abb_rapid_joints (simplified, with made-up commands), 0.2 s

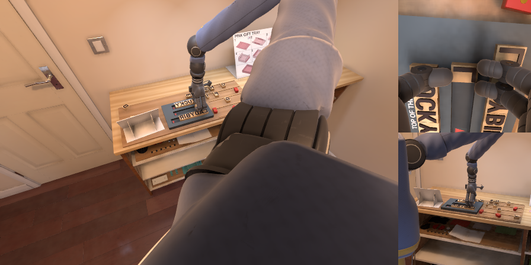R joints -16 110 -19 112 -49 5 -29, 488 -707 38, 1 -1 -100, -80 60 -1, 28, tips 0 -26 158, 15 24 160, -15 24 160. Torso joints 739. Base. Head -59 51. Camera 93 -75 709, 32 -53 -78, -86 -52 0
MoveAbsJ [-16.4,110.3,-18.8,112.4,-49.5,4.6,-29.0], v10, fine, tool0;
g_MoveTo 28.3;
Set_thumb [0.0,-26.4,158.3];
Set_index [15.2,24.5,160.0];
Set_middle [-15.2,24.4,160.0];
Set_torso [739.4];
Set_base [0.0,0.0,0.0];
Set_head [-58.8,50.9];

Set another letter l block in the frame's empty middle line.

g_MoveTo 25.0;
Set_thumb [0.0,-24.8,157.8];
Set_index [15.2,23.0,159.5];
Set_middle [-15.2,23.9,159.0];
Set_base [0.1,0.0,0.0];
Set_head [-58.7,50.9];
